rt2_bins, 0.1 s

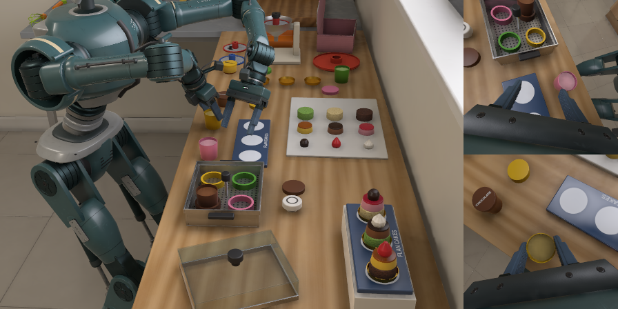R 281 194 51, 19 38 -90, 90 -44 0, 51. L 425 65 94, -10 -58 -81, -99 17 0, 74. Base. Camera 1038 -1207 838, -38 77 -51, 90 43 -4

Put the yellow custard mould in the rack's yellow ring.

0 129 125 142 128 128 124 150 132 146 129 128 128 144 83 128 128 128
